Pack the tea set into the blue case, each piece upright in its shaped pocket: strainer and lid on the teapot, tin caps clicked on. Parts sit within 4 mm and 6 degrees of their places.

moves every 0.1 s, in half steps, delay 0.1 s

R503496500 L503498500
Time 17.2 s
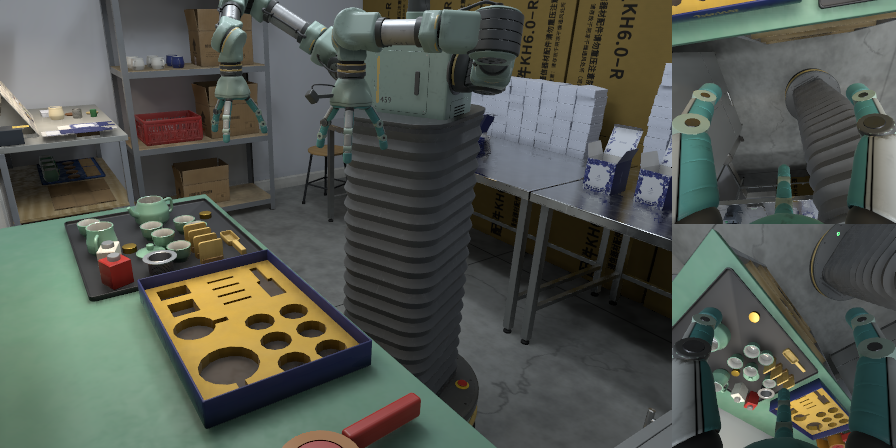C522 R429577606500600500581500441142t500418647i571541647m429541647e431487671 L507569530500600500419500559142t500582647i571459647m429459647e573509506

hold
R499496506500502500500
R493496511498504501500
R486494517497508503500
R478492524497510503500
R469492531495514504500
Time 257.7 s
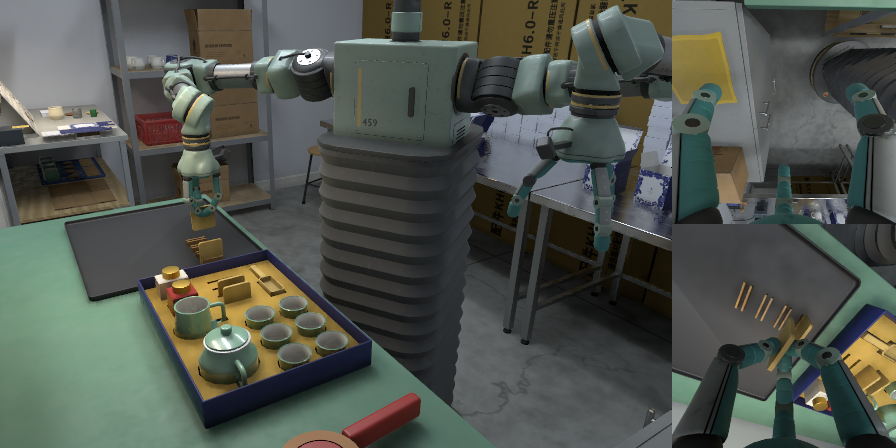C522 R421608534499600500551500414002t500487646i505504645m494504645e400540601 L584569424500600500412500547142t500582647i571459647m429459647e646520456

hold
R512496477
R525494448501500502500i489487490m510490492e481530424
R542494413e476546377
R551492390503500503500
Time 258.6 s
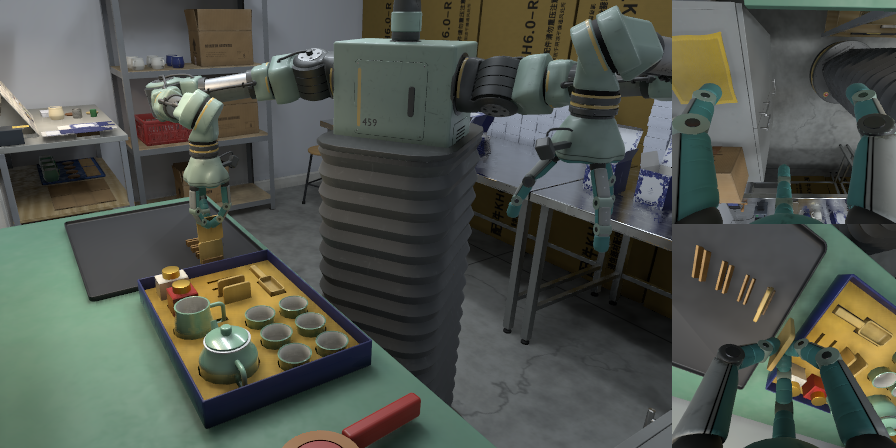C522 R431607512498600502551502414002t500487646i505504645m494504645e396550572 L584569424500600500412500547142t500582647i571459647m429459647e646520456

R557522385i490487491m509490493
R551540398
R535550432
R519552466
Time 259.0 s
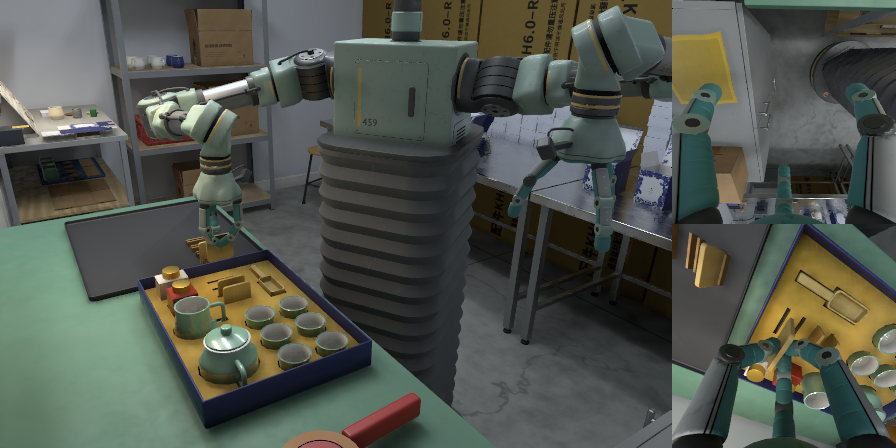C522 R440610492496600503551504414002t500487646i506503645m494504645e400556547 L584569424500600500412500547142t500582647i571459647m429459647e646520456

R506542492
R501530502
R498518504
R500512503t500515492i491487491m508490494
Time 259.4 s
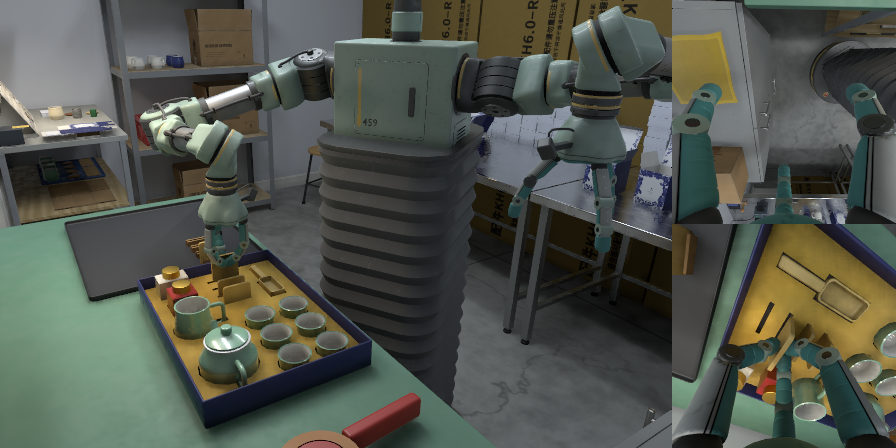C522 R442617488496600502551504414002t500487646i506503645m494504645e403561543 L584569424500600500412500547142t500582647i571459647m429459647e646520456

R498506501
hold
R500500503
hold
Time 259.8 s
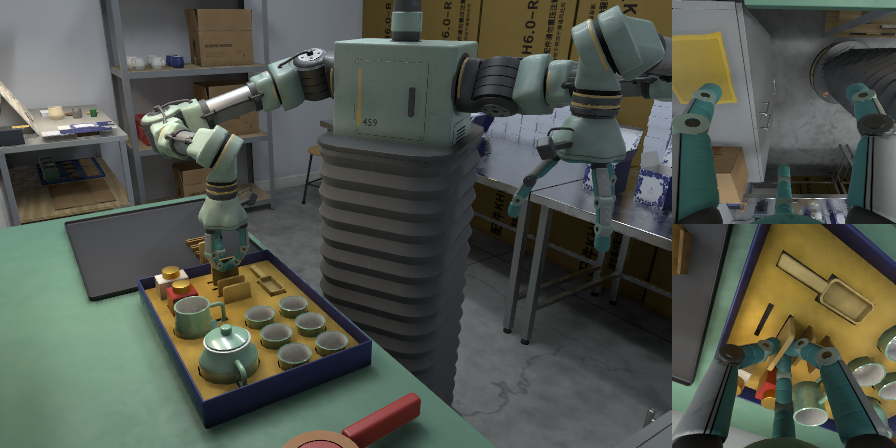C522 R442619488496600502551504414002t500487646i506503645m493504645e403562544 L584569424500600500412500547142t500582647i571459647m429459647e646520456

hold
R500498503
hold
Rt500516492i492486492m507490494
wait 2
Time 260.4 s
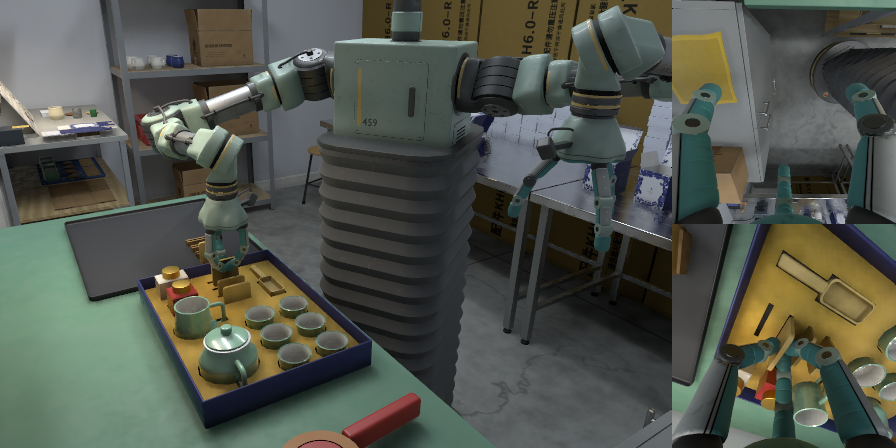C522 R442619488496600502551504414002t500487646i506503645m493503645e403562544 L584569424500600500412500547142t500582647i571459647m429459647e646520456

hold
R500502503
R500506503t501516491m506489494
R500508503
R498510501
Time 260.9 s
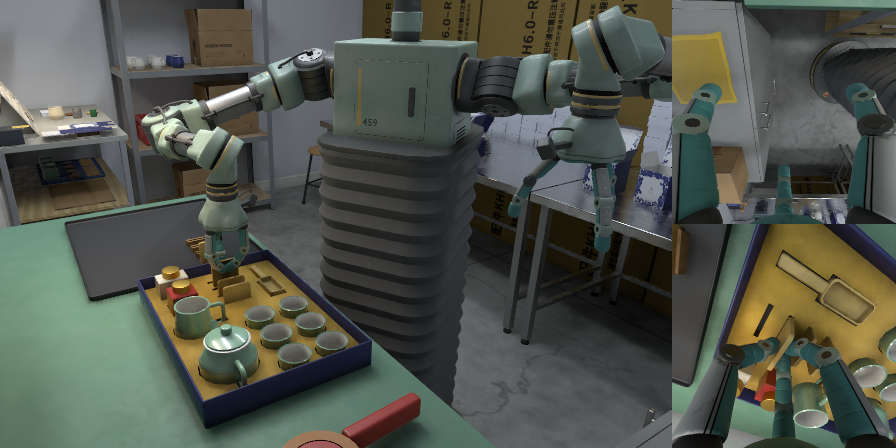C522 R442620488496600502551504414002t500487646i506503645m493503645e403562544 L584569424500600500412500547142t500582647i571459647m429459647e646520456

R498510501
R498508501
R500506503
hold
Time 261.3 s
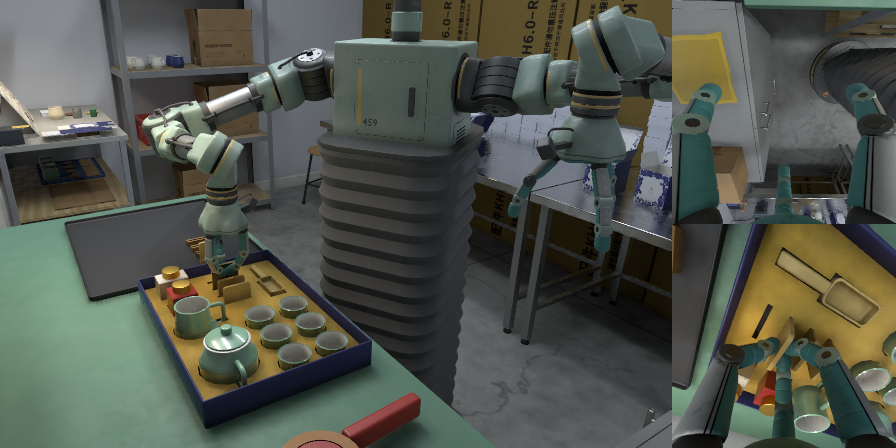C522 R442622487496600502551504414002t500487646i506503645m493503645e404563544 L584569424500600500412500547142t500582647i571459647m429459647e646520456

hold
Rt501517491i492487492m505489495
hold
hold
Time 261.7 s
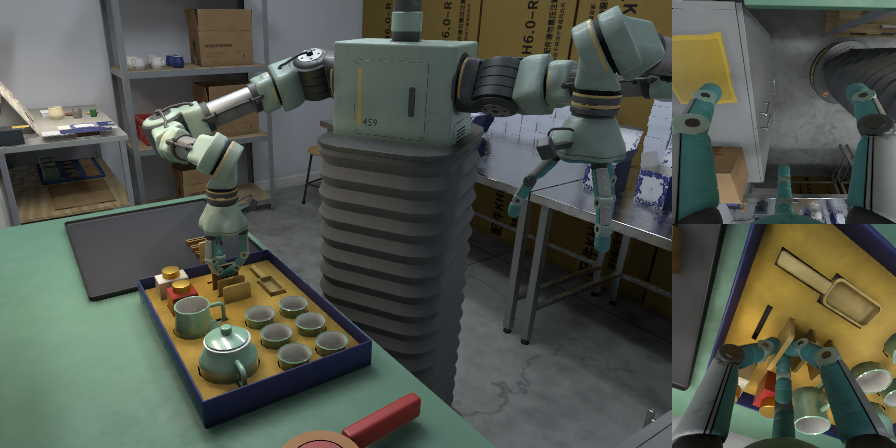C522 R442622488496600502551504414002t500487646i506503645m493503645e404564544 L584569424500600500412500547142t500582647i571459647m429459647e646520456

R500506503
R500514503
R500520503
R500518503
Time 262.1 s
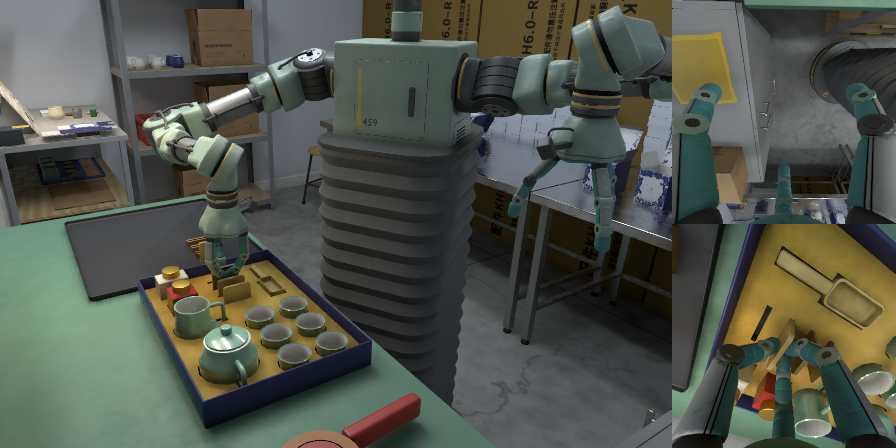C522 R442624488496600502551504414002t500487646i506503645m493503645e404564544 L584569424500600500412500547142t500582647i571459647m429459647e646520456

R500512503
hold
hold
hold
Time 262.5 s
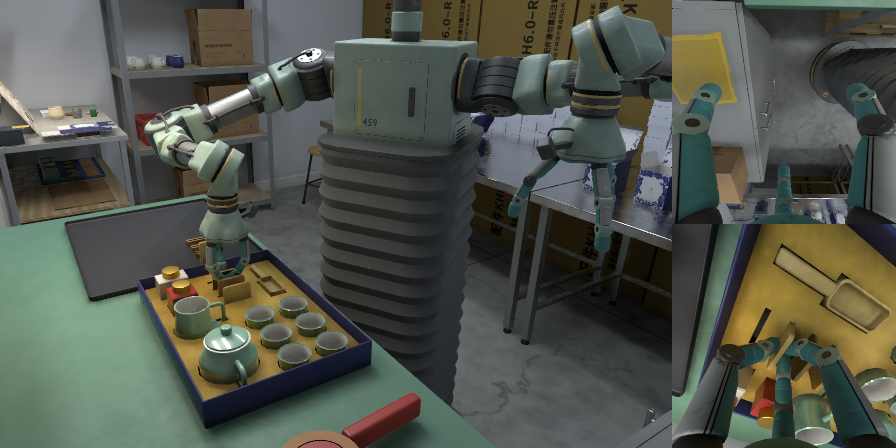C522 R442626488496600502551504414002t500487646i506503645m493503645e404566544 L584569424500600500412500547142t500582647i571459647m429459647e646520456

Rt500509496i496494497m503495498
Rt500499500i499500500m501500500
Rt500498500i501501500m499501500
Rt500497500i503501500m497501500
Rt500497500i504501500m496501500
Rt500495500i509504500m492504500
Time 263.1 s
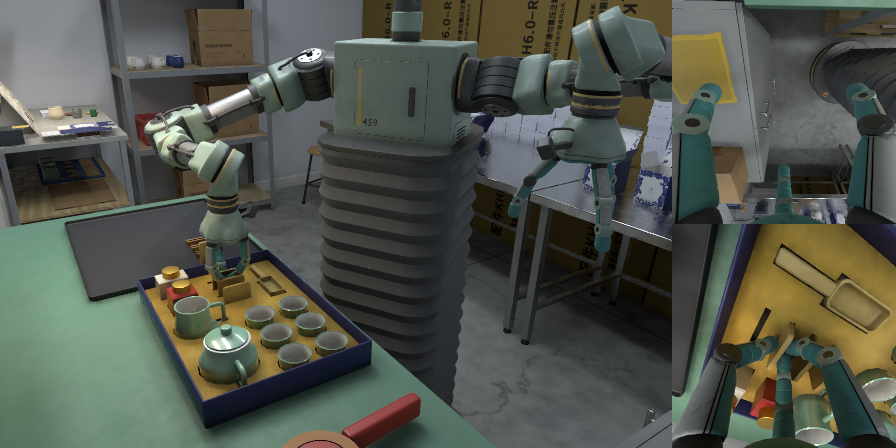C522 R442626488496600502551504414007t500483647i507505646m492505646e404566544 L584569424500600500412500547142t500582647i571459647m429459647e646520456

Ri508505501
Rt500499500m495504501
hold
hold
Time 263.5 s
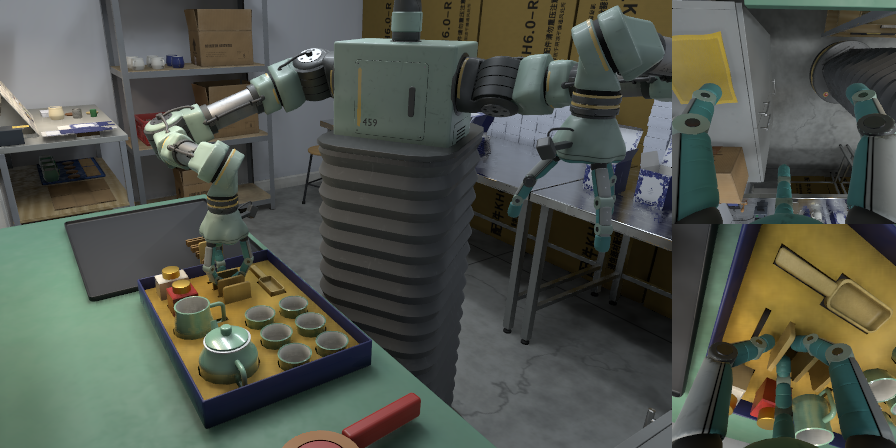C522 R442626488496600502551504414021t500480647i515509647m485509646e404566545 L584569424500600500412500547142t500582647i571459647m429459647e646520456

R500486503m499501500
R498464504499498498500
R493442519497498497500
R480430548
R467438579497500497500
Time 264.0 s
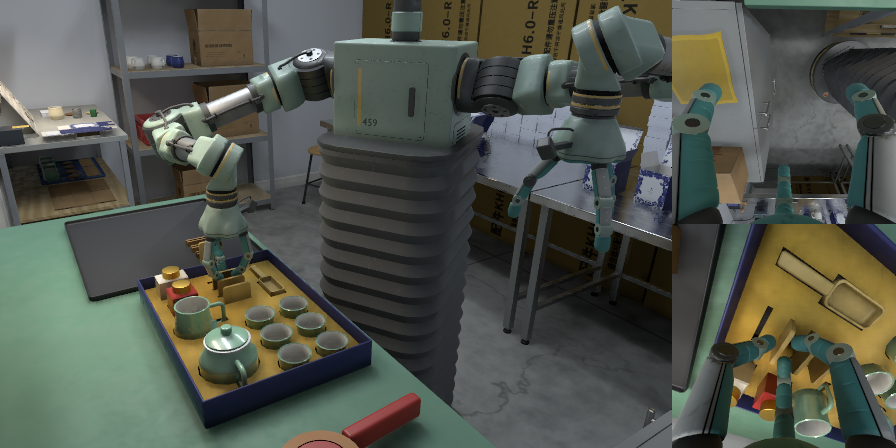C522 R442622488497600502552503414021t500481647i516509647m484510646e403564545 L584569424500600500412500547142t500582647i571459647m429459647e646520456

R458456603
R453474615499502496500
R452490621499500496500
R452500621
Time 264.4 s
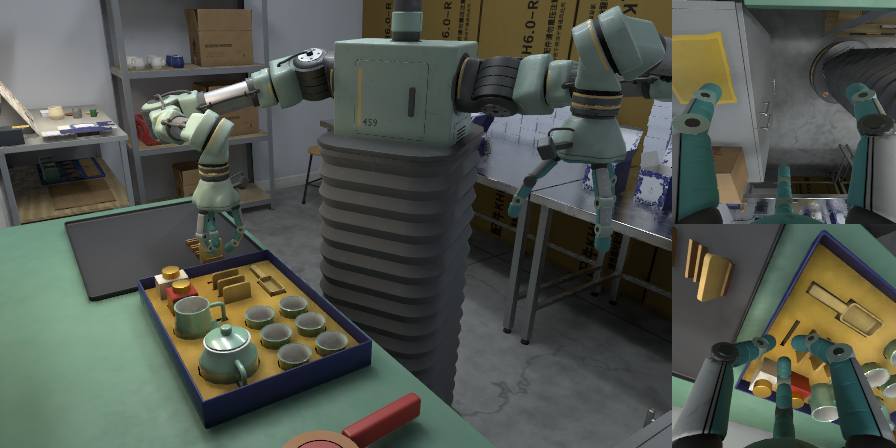C522 R436614502498600500551501414022t500481647i516509647m484510646e398558561 L584569424500600500412500547142t500582647i571459647m429459647e646520456

R454506614499500498500
R463512596
R472516570
R483516545
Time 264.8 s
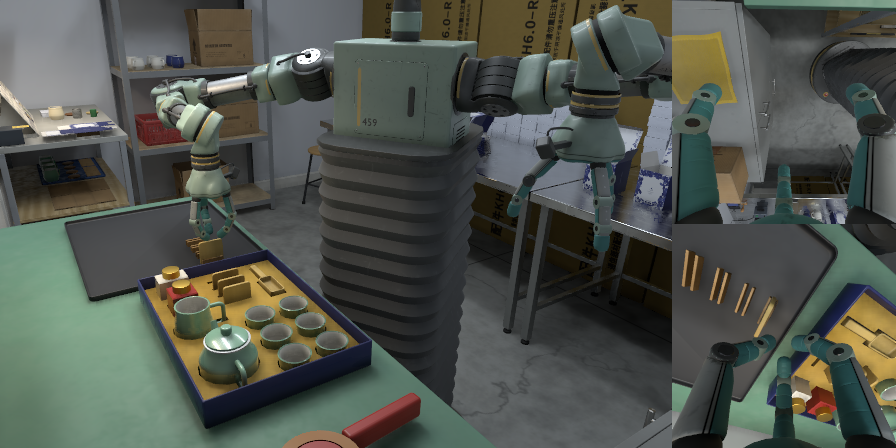C522 R428615520500600499551500414022t500481647i516509647m484510646e397552584 L584568424500600500412500547142t500582647i571459647m429459647e646520456

hold
hold
hold
hold
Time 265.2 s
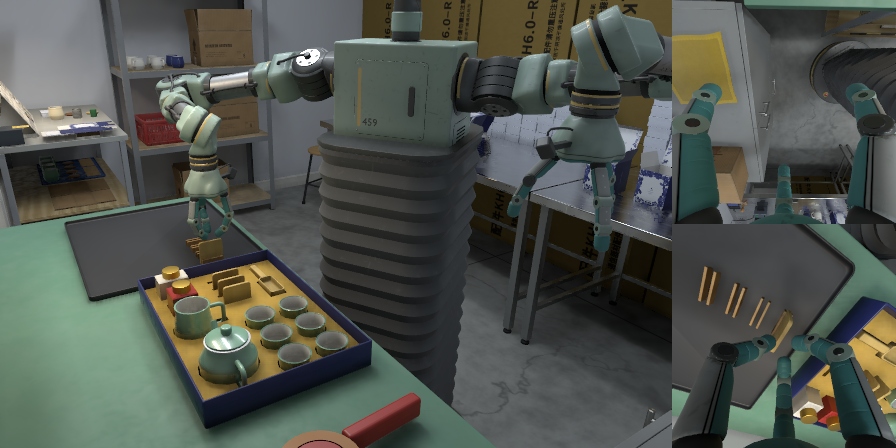C522 R426617526500600499551500414022t500481647i516509647m484510646e398550590 L584569424500600500412500547142t500582647i571459647m429459647e646520456

hold
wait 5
R501508502t500498500i502501500m498501501
R500518503
R501530504i502501500m498501500
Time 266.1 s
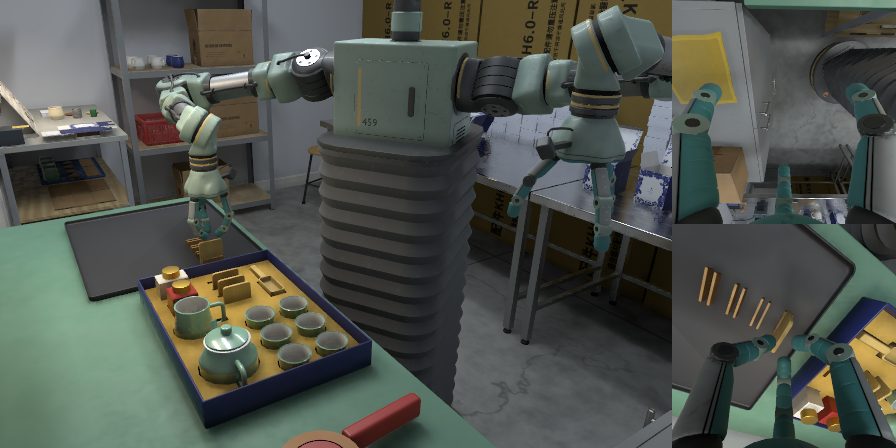C522 R426617526500600500551500414022t500480647i516510647m483510646e398550590 L584569424500600500412500547142t500582647i571459647m429459647e646520456

R500536503e501510492
R501536502
R501532502
hold
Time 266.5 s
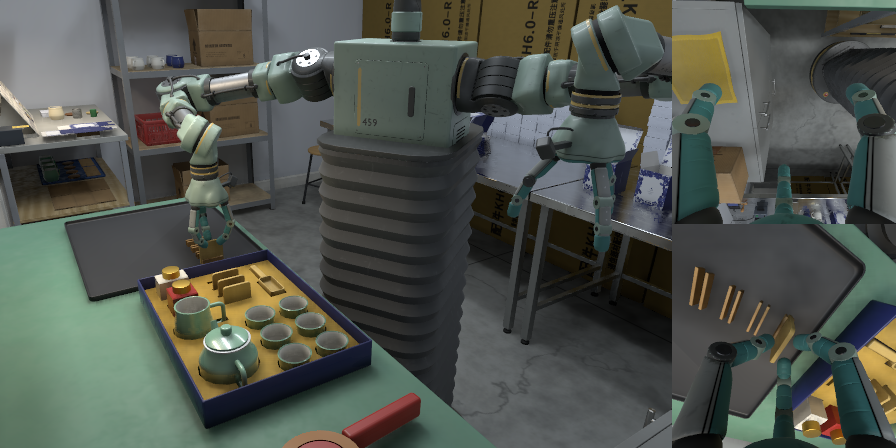C522 R426623526500600500551500414026t500479647i518511647m482511646e398551590 L584569424500600500412500547142t500582647i571459647m429459647e646520456

hold
hold
hold
Rt500505500i496498500m503498500
Rt500506500i495497500m504498500
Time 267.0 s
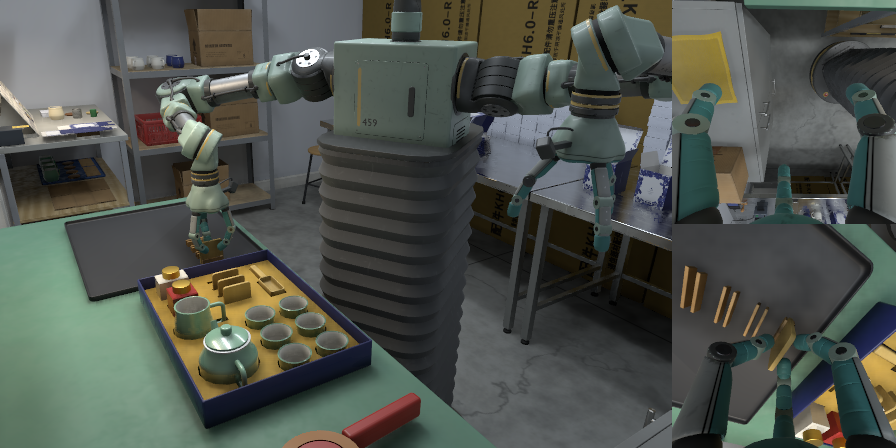C522 R426626526500600500551500414026t500479647i518511647m482511646e398552589 L584569424500600500412500547142t500582647i571459647m429459647e646520456

Rt500506500m504498500
Rt500506500i495497500m504498500
Rt500506500i495497500m504498500
Rt500506500i495497500m504497500
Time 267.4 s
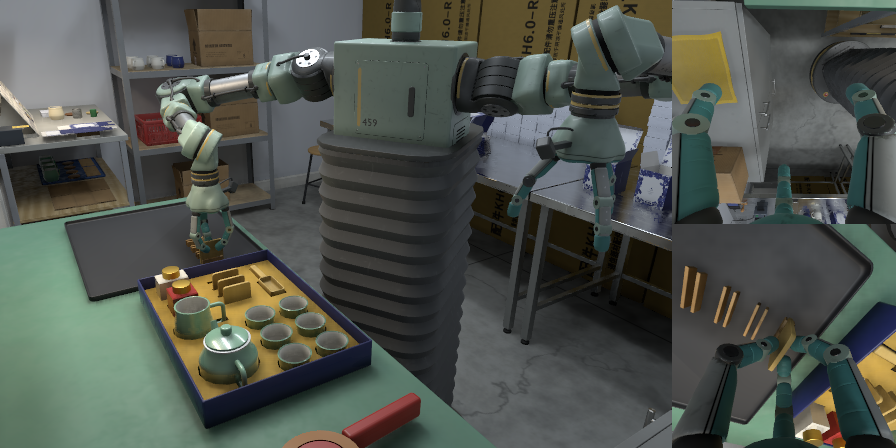C522 R426626526500600500551500414015t500485647i513508647m485509646e398552589 L584569424500600500412500547142t500582647i571459647m429459647e646520456

Rt500501499i499499499m504497500
Rt500500499i500499499m504497500
Rm505497500
Rt500502499i499499499m501499499
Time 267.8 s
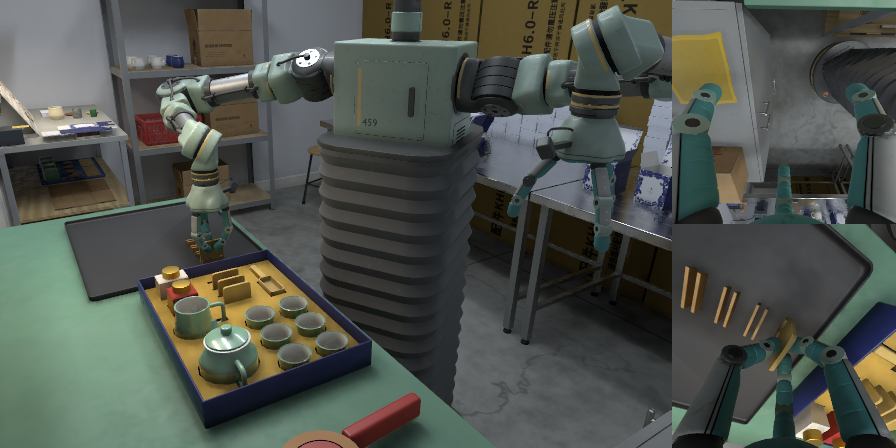C522 R426626526500600500551500414010t500487647i511507647m489507647e398552590 L584569424500600500412500547142t500582647i571459647m429459647e646520456

Rt500508497i492495496m506496496
Rt500513494i486491492m512492492
Rt500516492i483489489m516489489
R501490502t500515492i487490491m513489490
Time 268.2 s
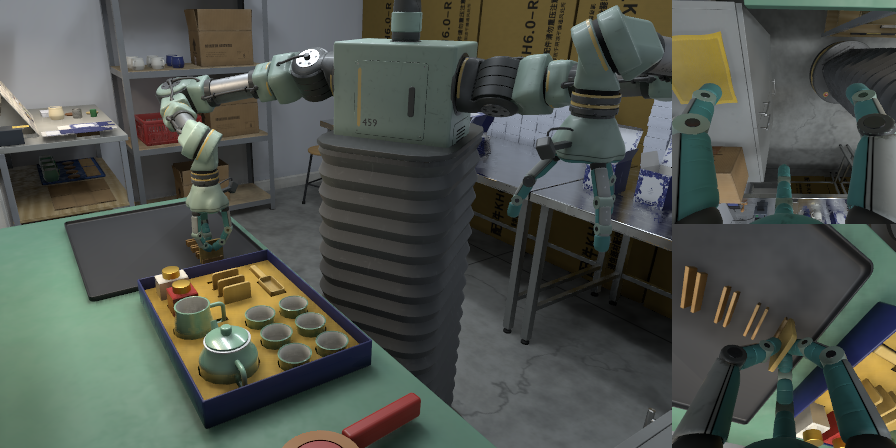C522 R426626526500600500551500414004t500488647i507506645m493506646e398552590 L584569424500600500412500547142t500582647i571459647m429459647e646520456

R501480502t500515492
R501464502i489490492m512489491
R501450502
R500432500
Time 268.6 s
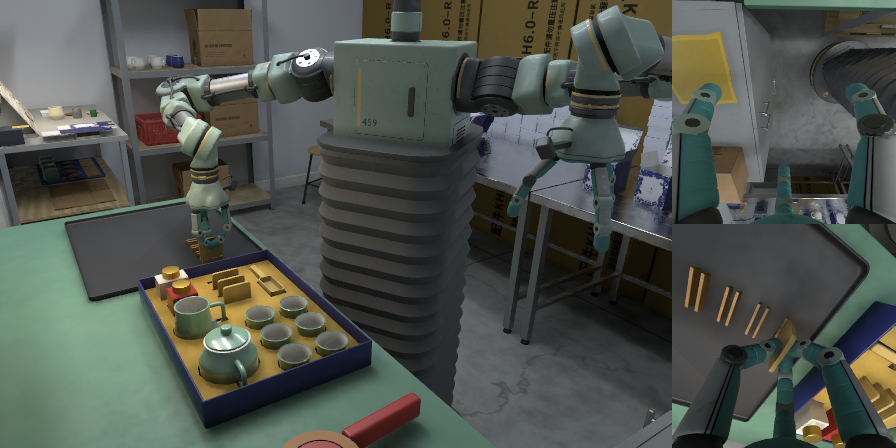C522 R426623526500600500551500414002t500489647i506505645m494505645e398551590 L584569424500600500412500547142t500582647i571459647m429459647e646520456

R501422502
R501426502
R501440504i489489492m511488492
R500464503
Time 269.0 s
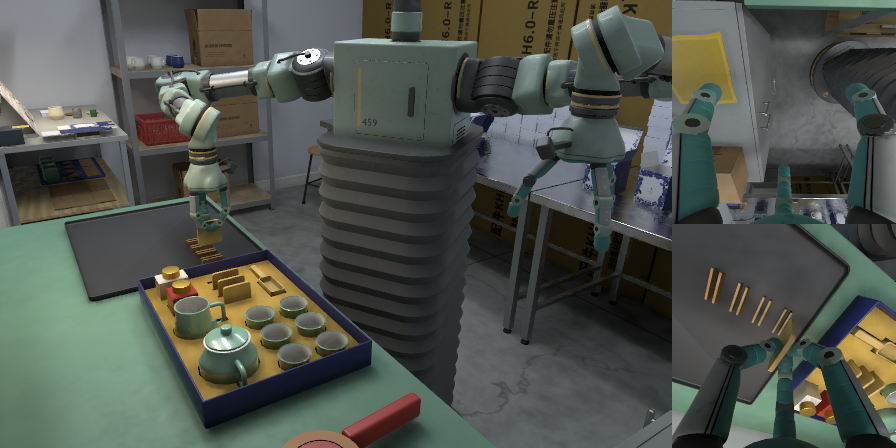C522 R426612526500600499551500414002t500489647i506505645m494505645e398547590 L584569424500600500412500547142t500582647i571459647m429459647e646520456

Ri486490490m514490490
R501492502
hold
hold
